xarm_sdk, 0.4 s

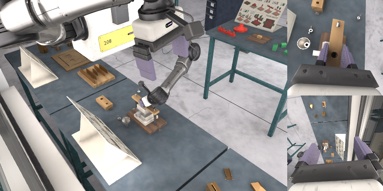R 580 -204 753, 9 10 -99, 9 -99 -9, 94. L 48 130 140, -75 0 -66, 1 100 -1, 36. Base. Camera 916 -516 1016, -64 47 -61, 63 77 -6
right.set_servo_cartesian([579.7, -203.9, 753.5, -174.6, -5.4, 4.5])
right.set_gripper_position(850)
left.set_servo_cartesian([47.8, 130.1, 139.7, -179.3, -48.6, 178.7])
left.set_gripper_position(321)
base.move(0.0, 0.0, 0.0)

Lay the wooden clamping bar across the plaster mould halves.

right.set_servo_cartesian([579.7, -203.8, 753.6, -174.6, -5.4, 4.5])
left.set_servo_cartesian([47.6, 130.2, 139.6, -179.3, -48.6, 178.7])
left.set_gripper_position(430)
base.move(0.2, 0.0, 0.0)
